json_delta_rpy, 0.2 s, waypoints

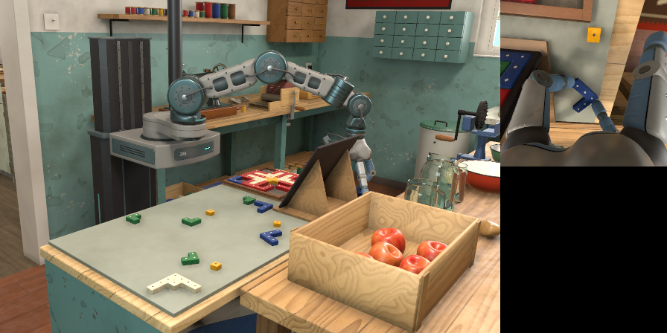R 640 271 31, 0 0 -100, 65 76 0, 51, tips 0 -35 157, 121 0 141, 0 35 157, -121 0 141. Base. Camera 1306 -1052 507, -61 74 -28, 77 64 3

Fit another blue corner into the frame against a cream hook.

{"arm": {"position": {"x": 0.0, "y": 0.0, "z": 6.0}, "grip": 0.22, "thumb": {"thumb_x": 0.0, "thumb_y": 5.0, "thumb_z": -1.4}, "index": {"index_x": -7.0, "index_y": 0.0, "index_z": 6.0}, "middle": {"middle_x": 0.0, "middle_y": -7.8, "middle_z": -2.5}, "ring": {"ring_x": 7.0, "ring_y": 0.0, "ring_z": 6.0}}, "base": {"forward": 0.2, "left": 0.0, "turn_left": 0.0}}
